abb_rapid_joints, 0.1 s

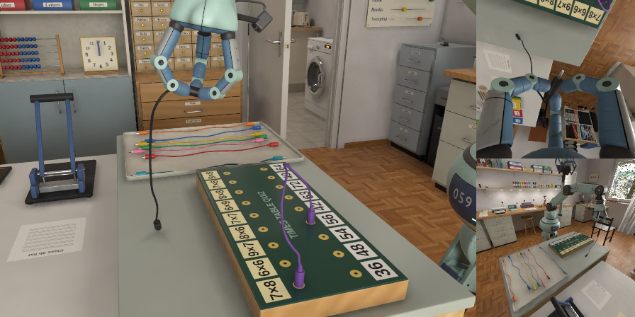R joints -6 43 46 -2 75 -70, 683 65 311, 19 0 -98, 24 97 5, 15, tips 0 -17 133, 14 8 132, -13 7 131. Torso joints 302. Base. Camera 765 611 436, -24 -90 -37, -97 26 0
MoveAbsJ [-5.9,43.0,45.7,-1.6,74.5,-69.6], vmax, fine, tool0;
g_MoveTo 15.4;
Set_thumb [0.0,-16.7,132.6];
Set_index [13.6,7.6,131.9];
Set_middle [-12.9,7.2,131.3];
Set_torso [302.2];
Set_base [0.0,0.0,0.0];

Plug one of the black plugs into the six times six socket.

MoveAbsJ [-7.8,47.4,45.1,-1.4,74.1,-67.1], vmax, fine, tool0;
g_MoveTo 11.3;
Set_thumb [0.0,-14.8,131.1];
Set_index [12.2,5.2,130.8];
Set_middle [-12.4,5.5,129.9];
